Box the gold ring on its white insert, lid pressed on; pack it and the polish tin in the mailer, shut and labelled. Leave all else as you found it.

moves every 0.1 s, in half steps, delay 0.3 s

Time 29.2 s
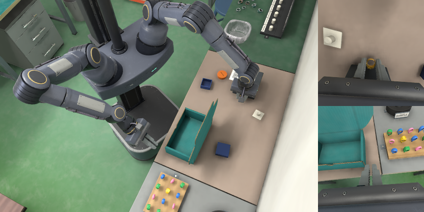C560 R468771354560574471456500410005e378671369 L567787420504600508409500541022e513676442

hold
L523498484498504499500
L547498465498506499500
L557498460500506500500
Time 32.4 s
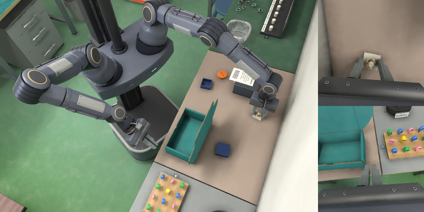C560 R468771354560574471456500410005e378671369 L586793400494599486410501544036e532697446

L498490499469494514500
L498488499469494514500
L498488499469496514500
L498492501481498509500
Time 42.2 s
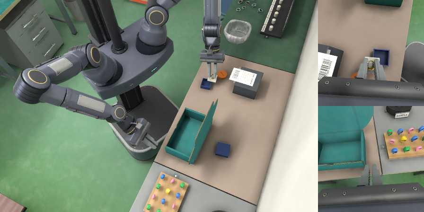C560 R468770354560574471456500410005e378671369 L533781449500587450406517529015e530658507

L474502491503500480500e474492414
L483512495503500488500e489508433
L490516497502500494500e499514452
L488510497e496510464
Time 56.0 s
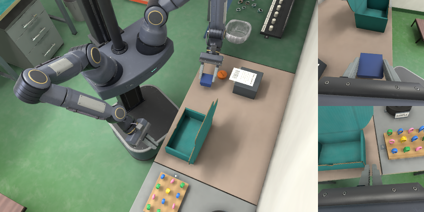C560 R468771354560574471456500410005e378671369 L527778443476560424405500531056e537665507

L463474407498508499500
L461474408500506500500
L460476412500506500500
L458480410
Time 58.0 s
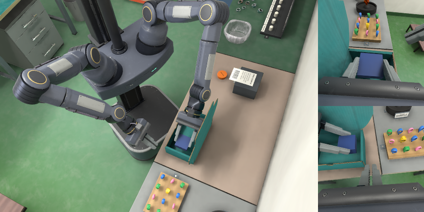C560 R468771354560574471456500410005e378671369 L497780359466560428410500543056e533690452

hold
hold
hold
hold
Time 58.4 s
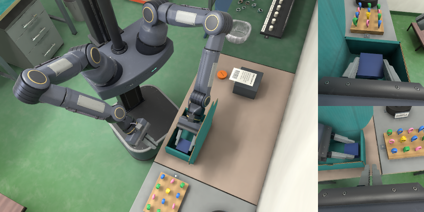C560 R468771354560574471456500410005e378671369 L497788359466559427410500543056e535695452

L499498502500500500500
hold
hold
hold
L499498504500500500510
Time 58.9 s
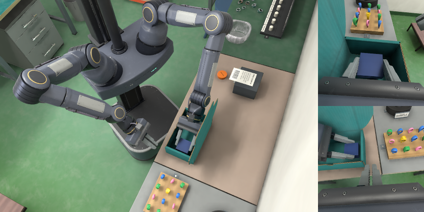C560 R468771354560574471456500410005e378671369 L497788359465559427410500543056e535695452

hold
hold
hold
hold
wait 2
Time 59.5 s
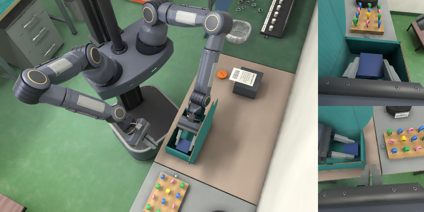C560 R468771354560574471456500410005e378671369 L497787359465560427410500543066e535695452

L497478503
L497454503501500498500
L499438504
L499436502
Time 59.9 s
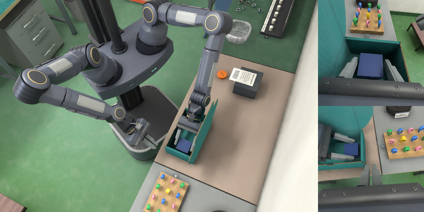C560 R468771354560574471456500410005e378671369 L497784359466560427410500543066e535693452

L498456501
L499484504
hold
hold
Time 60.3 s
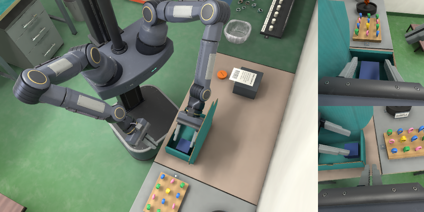C560 R468771354560574471456500410005e378671369 L497774359466560428410501543066e530682454

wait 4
L499498504
hold
hold
hold
B500496502
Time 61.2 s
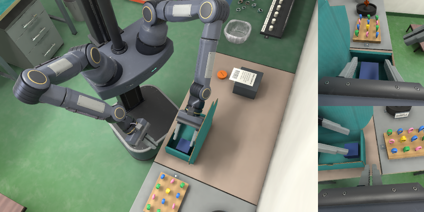C560 R468771354560574471456500410005e378671369 L497774359466560428410501543066e531681454

B500486506
B500474511
B500464516
B500455520
B501446523
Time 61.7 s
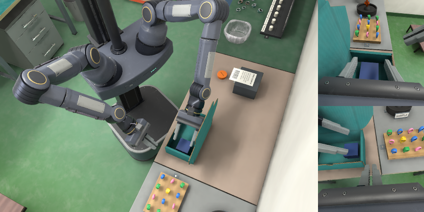C560 R467770353560574471458500409005e375671365 L496774358467560427409500542066e527681452

B501441525
B501437528
B501435529
B501436528
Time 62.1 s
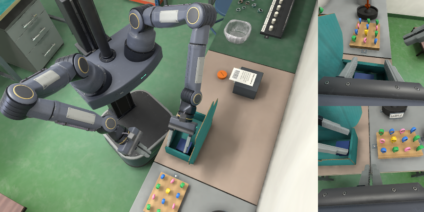C560 R459771341562574475463500407005e366671347 L487774349472560425407501536066e511681444

B501439527
B501442526
B501448523
B500457518
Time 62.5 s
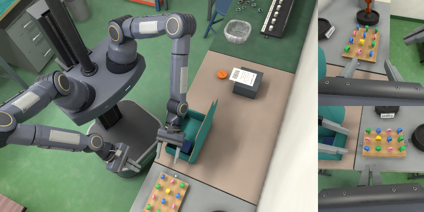C560 R449771326564574481472500404005e357671324 L477774336478560423404501528066e493681434

B500465515
B500478510
B500489505
hold
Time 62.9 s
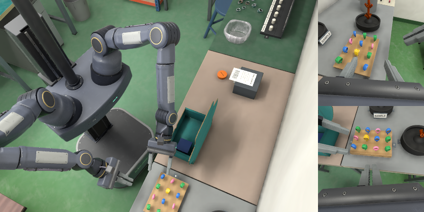C560 R443771314565574486478500402005e352671307 L470774325483560422402501521066e481681425

hold
hold
hold
hold
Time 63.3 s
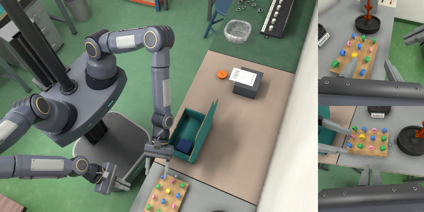C560 R442771312565574486479500402005e351671305 L469774324484560422402501520066e479681424

hold
hold
R529474508496486499540 L517496542500496500503
R556450513494472498500 L538492581502490501500
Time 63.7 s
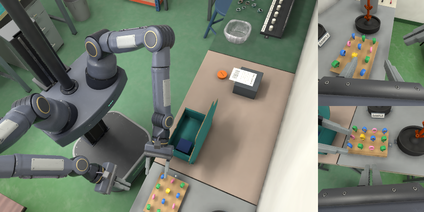C560 R442771312566574486479500402005e351671305 L469774323484560422402501520066e479681424

R568446517494466498500 L550490597504488501500
R566456510499466498500 L547492594504486501500
R563462505501468496500 L544492591503484503500
R565462503504466495500 L547492594505482504500
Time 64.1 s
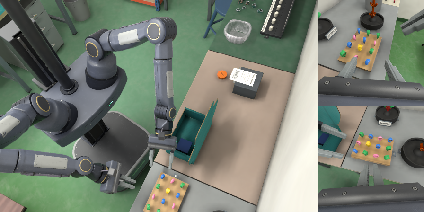C560 R452763314568573495497497400024e359663312 L476772337489561422401500514069e481678435

R561466504504466495500 L547494594508480502500
R561466504505466495500 L547496594508478502500
R559468506505466495500 L545498593507478504500
R559468504504468495500 L545498591507478504500
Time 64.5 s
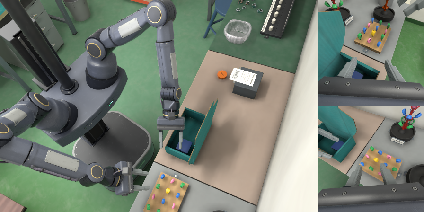C560 R467755314569571514522499402045e370659318 L487771357498564423400498500069e480671450

R557466503504468495500 L547500592508478502500
R556462507506468493500 L545502591508478502500
R553456510504468493500 L545502593509478505500
R550454514502470492500 L547504594509478505500
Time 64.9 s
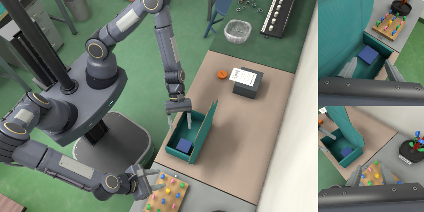C560 R480748315565568534546501411045e380664317 L498771378510569428402496483069e475665461

R530470510502482494500 L547506594510478503500
R507490504501494498500 L545508593508478502500
L545508593508478502500
L547510594509480505500
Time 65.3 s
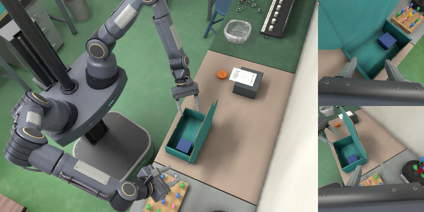C560 R490740317559564548563500422045e389671317 L508772399519574435406495466069e471661467

L547512594509480505500
L545512593508482502500
R498498501 L544514595508482502500
L543516593510482503500
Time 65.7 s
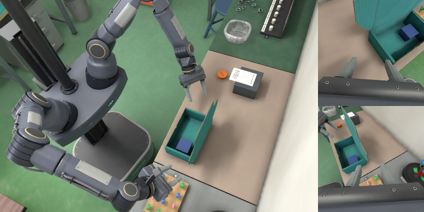C560 R490740317559564549563500423045e389671317 L519774419527578443413494451069e469660469

L545516593510482503500
L544516591508484502500
L543518593508486500500
L543520593508486500500
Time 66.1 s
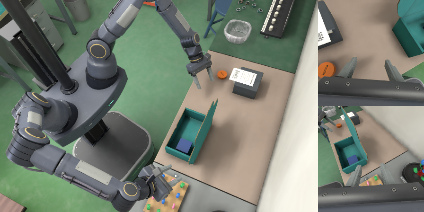C560 R490740317559564549563500423045e389671317 L529778440532582452420496440069e471662471

L545520593508486502500
L541518586506488502500
L523510552504492499500
hold
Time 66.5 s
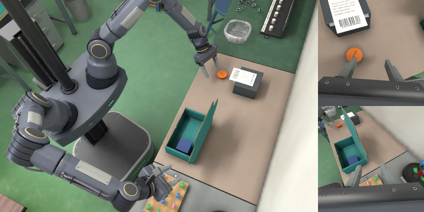C560 R490740317559564548563500423045e389671317 L539783461535585461427499432069e475668473

hold
hold
L498498499
hold
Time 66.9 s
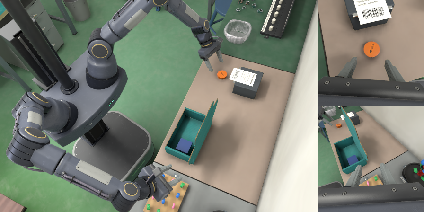C560 R490740317559564549563500423045e389671317 L542784467537586464430500429069e477670474

L507508491
L521524477
L529530471
L526528474
L520520479
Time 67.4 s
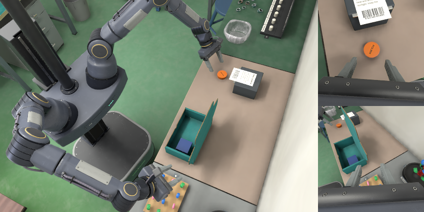C560 R490740317559564549563500423045e389671317 L544786466537586464430500429069e479673473

L516516480
L510510486
L504504495
hold
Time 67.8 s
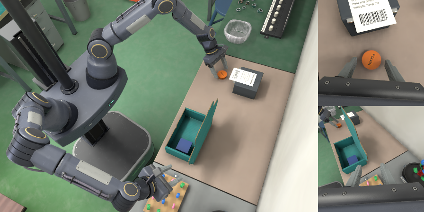C560 R490740317559564548563500423045e389671317 L550792460537586464430500429069e483679470

hold
L498498501500500500477
hold
L498498499
hold
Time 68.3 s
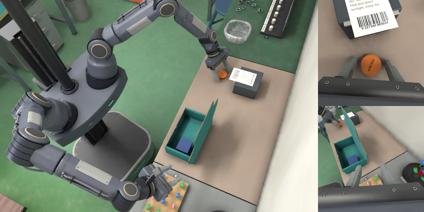C560 R490740317559564549563500423045e389671317 L551793459537586464430500429069e484680470

hold
hold
hold
hold
L498488499
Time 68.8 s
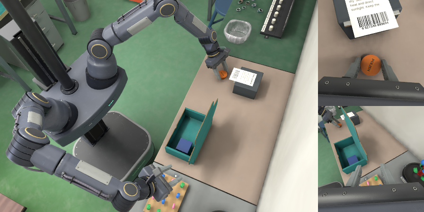C560 R490740317559564549563500423045e389671317 L551793459537586464430500429048e484680470

L498470499
L498454499
L496450499500500500500
L496462501
hold
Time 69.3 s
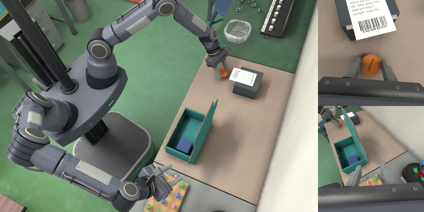C560 R490740317559564549563500423045e389671317 L551788459537586464429500429048e482676469

hold
hold
hold
L498496499
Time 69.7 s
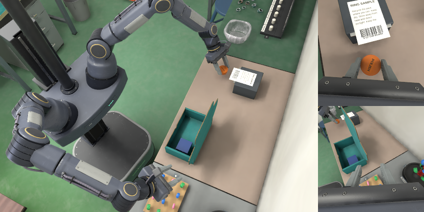C560 R490740317559564549563500423045e389671317 L551783459537586464430500429048e480673468

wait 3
L480490461500488500500
L461484423500478500500
L453480406500474500500
L454482411500474500500
L454480411500474500500
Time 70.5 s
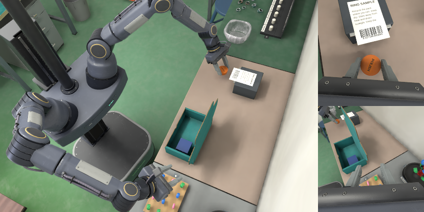C560 R491740317559564548563500423045e389671317 L549782454539586466434500425048e477668464

L454478411500472500500
L455478415500472500500
L454478417500474500500
L453474413500472500500
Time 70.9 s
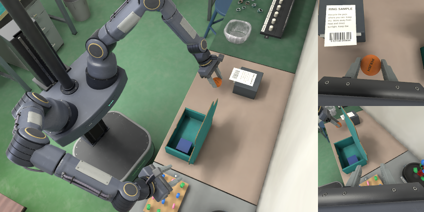C560 R490740317559564549563500423045e389671317 L539778434545586474451500413048e471660457

L455474415500472500500
L453476414500470500500
L456480417500470500500
L460488412500470500500
